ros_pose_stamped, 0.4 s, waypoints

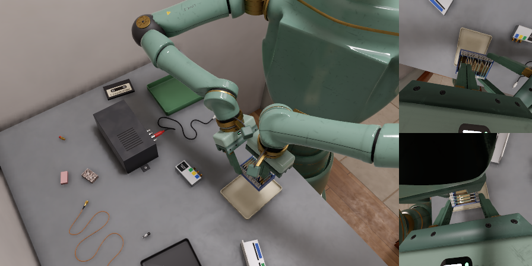R 391 -57 124, 14 53 -84, 97 -25 0, 59. L 406 -1 147, -1 1 -100, -26 -97 0, 0. Base. Camera 858 106 947, -47 -32 -82, -56 83 0
right_pose: {position: {x: 0.3915, y: -0.0566, z: 0.1238}, orientation: {x: -0.759, y: -0.585, z: -0.225, w: 0.176}}
right_gripper: {position: 0.0594}
left_pose: {position: {x: 0.4062, y: -0.0008, z: 0.1471}, orientation: {x: -0.992, y: 0.129, z: 0.005, w: 0.002}}
left_gripper: {position: 0.0000}
base: {forward: 0.0000, left: 0.0000, turn_left: 0.000}

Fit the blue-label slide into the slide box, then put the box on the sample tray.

right_pose: {position: {x: 0.3912, y: -0.0566, z: 0.1241}, orientation: {x: -0.759, y: -0.585, z: -0.225, w: 0.176}}
right_gripper: {position: 0.0454}
left_pose: {position: {x: 0.4064, y: -0.0008, z: 0.1467}, orientation: {x: -0.992, y: 0.129, z: 0.003, w: 0.003}}
left_gripper: {position: 0.0150}
base: {forward: 0.0003, left: 0.0000, turn_left: 0.000}
